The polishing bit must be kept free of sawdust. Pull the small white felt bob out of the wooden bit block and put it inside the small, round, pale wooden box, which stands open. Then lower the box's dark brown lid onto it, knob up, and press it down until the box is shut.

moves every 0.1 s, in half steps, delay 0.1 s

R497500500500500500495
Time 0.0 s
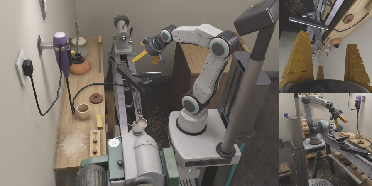C541 R504716564455578543430498428101e579653494

R490506490498502503500
R478516470493504509485
R465528447486504515500
R452536428480506520482
R444542416474506523500
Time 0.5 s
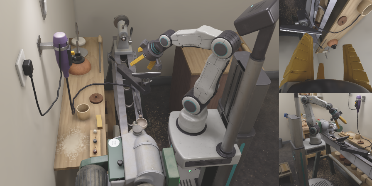C541 R499720556449577538429487431084e581654495

R442544409472506524489
R442546409468506521500
R442546409468504518487
R441548406468504515500
R441548406466506514489
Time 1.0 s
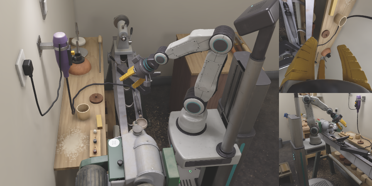C541 R485732534436574522430457443063e578653502

R443550407464506510500
R444550406464508507491
R446552407464508507500
R446554410465508506494
R448554414466508504500
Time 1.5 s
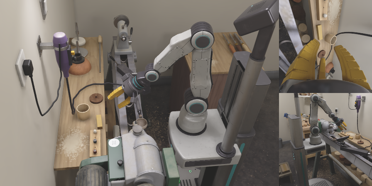C541 R471746511431573503431436466049e559652507

R451552419468510503500
R460546431474508500500
R471536447481506498500
R480524464487504500500
R488518476491502498500
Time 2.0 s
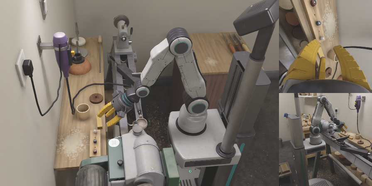C541 R460758494431572492429430487047e537657503

R493510487
R496504495497500500500
hold
hold
R497502500500500500480
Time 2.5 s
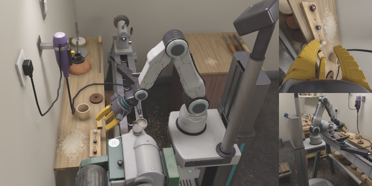C541 R459759491431572490429430490047e534658502

R482516497
R465532493500498503500
R453542492499498504500
R452544493
R464536495499500502500
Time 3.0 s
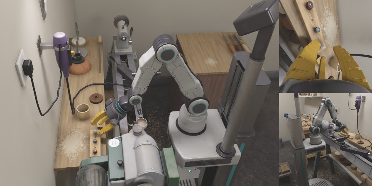C541 R451767490430570490430429490041e524663500

R477524497499500502471
R487512500
R494506501
hold
hold
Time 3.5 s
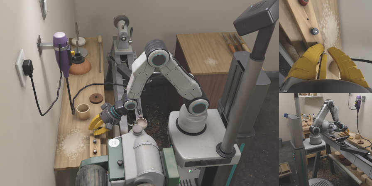C541 R447771489429570490431428490012e516668499

R499502502
hold
hold
R499500502
R499490502
R499474502
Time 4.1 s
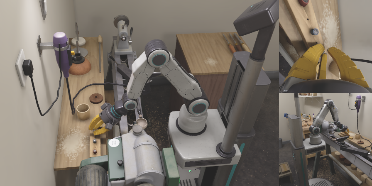C541 R447771489429570490431428490012e516668499

R500452500
R500438503499500502500
R493438512500502503500
R484448528500506503500
R468464554500512500500
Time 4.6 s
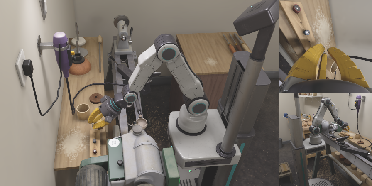C541 R446759490428569490432428490012e526662501

R453478580500518500500
R446490592500522500500
R445498597498522499500
R450506590500518497500
R457510581501516498500
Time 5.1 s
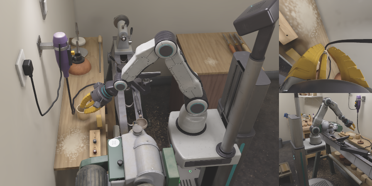C541 R434753509428569502431428502012e524663507

R469514559501512498500
R482514539
R492510519501504498500
R498502509500502500500
R500500503
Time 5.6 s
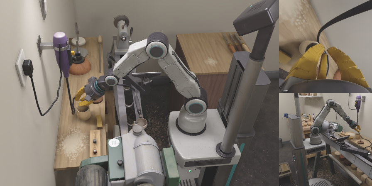C541 R427756522430571508430429508012e517667512

hold
R500504500
R500520500
R500536500
R500538500
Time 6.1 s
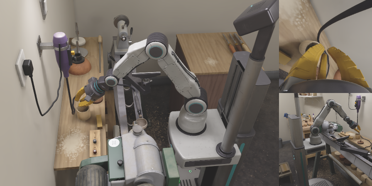C541 R427758522430571508430429508012e516668512

R500526500500500500509
R500512500
R503504500
hold
hold
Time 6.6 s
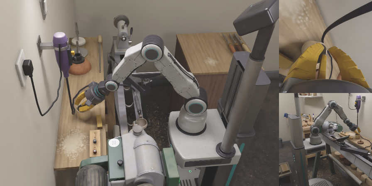C541 R427764522430571508430429508021e513671513

R499500502
hold
hold
hold
R504480501
